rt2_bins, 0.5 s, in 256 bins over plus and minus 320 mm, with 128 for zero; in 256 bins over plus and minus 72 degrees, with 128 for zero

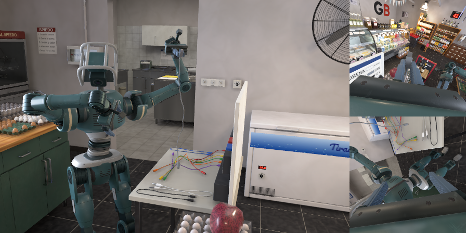R 419 -114 412, -48 61 -62, 35 -52 -78, 110. L 434 239 705, 88 -42 -22, -43 -90 0, 15. Base. Camera 1606 -738 771, -75 61 -24, 63 78 2

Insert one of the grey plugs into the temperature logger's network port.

0 128 128 128 128 128 128 0 115 109 114 132 137 115 254 128 128 128
